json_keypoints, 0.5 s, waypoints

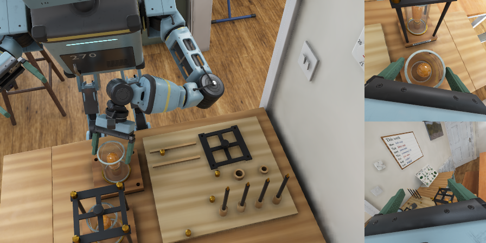R 516 -144 449, 75 66 -7, 63 -75 -20, 110. L 528 20 138, 54 -28 -79, -45 -89 1, 103. Base. Camera 1162 147 1134, -59 9 -81, 17 99 -1
{"right": {"points": [425.8, -222.4, 457.2, 474.8, -95.1, 462.1, 557.2, -192.2, 435.9]}, "left": {"points": [463.6, 53.6, 232.9, 500.5, -34.7, 138.0, 556.1, 74.6, 137.1]}, "base": [0.0, 0.0, 0.000]}

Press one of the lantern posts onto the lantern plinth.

{"right": {"points": [425.8, -222.4, 457.2, 474.7, -95.2, 462.1, 557.1, -192.2, 435.9]}, "left": {"points": [483.4, 85.5, 293.9, 526.5, -0.4, 199.4, 575.0, 112.3, 198.7]}, "base": [-0.1, 0.2, 0.000]}
